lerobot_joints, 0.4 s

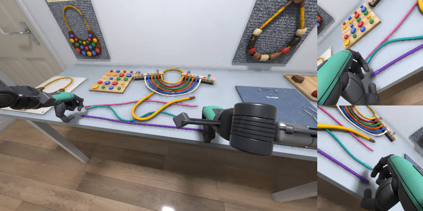R joints 94 49 -81 139 42 -94 86, 456 -81 46, 8 0 -100, 100 0 8, 16, tips 17 25 107, 17 68 108, 6 44 75, -10 41 66, -21 39 59. L joints 58 112 -51 125 82 -40 27, 465 419 45, 0 1 -100, -100 0 0, 16, tips 17 -25 106, 17 -68 108, 6 -44 74, -10 -41 66, -21 -39 60. Torso joints 125. Base. Head 10 27. Camera 216 16 380, 71 16 -69, 17 -98 -5
{"right_j1.pos": 93.9, "right_j2.pos": 48.8, "right_j3.pos": -81.2, "right_j4.pos": 138.9, "right_j5.pos": 42.2, "right_j6.pos": -94.0, "right_j7.pos": 85.5, "right_grip.pos": 17, "right_thumb_x.pos": 17.3, "right_thumb_y.pos": 25.3, "right_thumb_z.pos": 106.6, "right_index_x.pos": 17.0, "right_index_y.pos": 68.5, "right_index_z.pos": 108.0, "right_middle_x.pos": 6.5, "right_middle_y.pos": 44.0, "right_middle_z.pos": 74.6, "right_ring_x.pos": -10.0, "right_ring_y.pos": 40.6, "right_ring_z.pos": 65.8, "right_little_x.pos": -21.2, "right_little_y.pos": 39.2, "right_little_z.pos": 59.4, "left_j1.pos": 58.0, "left_j2.pos": 111.9, "left_j3.pos": -51.4, "left_j4.pos": 124.8, "left_j5.pos": 82.3, "left_j6.pos": -39.7, "left_j7.pos": 27.0, "left_grip.pos": 17, "left_thumb_x.pos": 17.3, "left_thumb_y.pos": -25.1, "left_thumb_z.pos": 106.1, "left_index_x.pos": 17.1, "left_index_y.pos": -68.3, "left_index_z.pos": 107.7, "left_middle_x.pos": 6.1, "left_middle_y.pos": -43.8, "left_middle_z.pos": 74.5, "left_ring_x.pos": -9.9, "left_ring_y.pos": -40.6, "left_ring_z.pos": 65.5, "left_little_x.pos": -21.5, "left_little_y.pos": -39.1, "left_little_z.pos": 59.6, "t1.pos": 125.4, "forward.pos": 0.0, "left.pos": 0.0, "turn_left.pos": 0.0, "pan.pos": 10.2, "tilt.pos": 27.2}

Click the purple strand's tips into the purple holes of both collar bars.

{"right_j1.pos": 93.6, "right_j2.pos": 48.8, "right_j3.pos": -81.5, "right_j4.pos": 138.1, "right_j5.pos": 41.6, "right_j6.pos": -93.2, "right_j7.pos": 85.1, "right_grip.pos": 14, "right_thumb_x.pos": 17.3, "right_thumb_y.pos": 28.3, "right_thumb_z.pos": 106.6, "right_index_x.pos": 17.0, "right_index_y.pos": 65.5, "right_index_z.pos": 108.0, "right_middle_x.pos": 6.4, "right_middle_y.pos": 43.3, "right_middle_z.pos": 74.1, "right_ring_x.pos": -10.0, "right_ring_y.pos": 40.6, "right_ring_z.pos": 65.9, "right_little_x.pos": -21.7, "right_little_y.pos": 39.2, "right_little_z.pos": 59.3, "left_j1.pos": 57.5, "left_j2.pos": 110.7, "left_j3.pos": -51.2, "left_j4.pos": 124.1, "left_j5.pos": 81.3, "left_j6.pos": -39.9, "left_j7.pos": 27.5, "left_grip.pos": 14, "left_thumb_x.pos": 17.3, "left_thumb_y.pos": -28.1, "left_thumb_z.pos": 106.1, "left_index_x.pos": 17.1, "left_index_y.pos": -65.3, "left_index_z.pos": 107.7, "left_middle_x.pos": 5.7, "left_middle_y.pos": -43.9, "left_middle_z.pos": 74.4, "left_ring_x.pos": -9.9, "left_ring_y.pos": -40.6, "left_ring_z.pos": 65.5, "left_little_x.pos": -21.0, "left_little_y.pos": -39.5, "left_little_z.pos": 58.9, "t1.pos": 125.4, "forward.pos": 0.1, "left.pos": 0.0, "turn_left.pos": 0.0, "pan.pos": 10.3, "tilt.pos": 27.2}
